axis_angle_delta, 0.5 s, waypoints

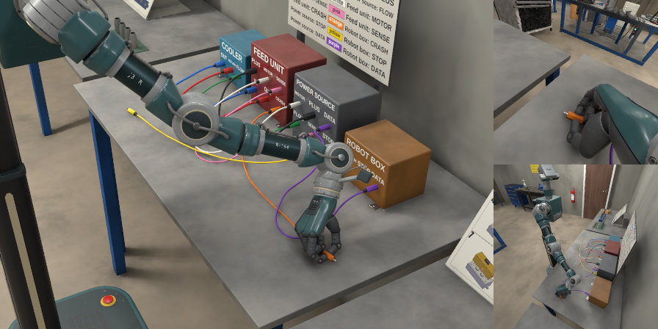R 470 -547 -4, 10 -40 -91, -97 -23 -1, 0, tips 18 35 105, 18 58 107, 6 43 69, -10 40 61, -21 39 55. Base. Camera -196 -1412 989, 39 73 -57, 88 -48 0

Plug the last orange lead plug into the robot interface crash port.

position: -0.1 0.0 1.0; gripper: 0.0; thumb: 0.2 1.6 -0.9; index: 0.3 -1.7 -1.0; middle: 0.0 0.0 -0.6; ring: 0.0 0.1 -0.4; little: 0.0 0.1 -0.4
base: 0.0 0.0 0.0
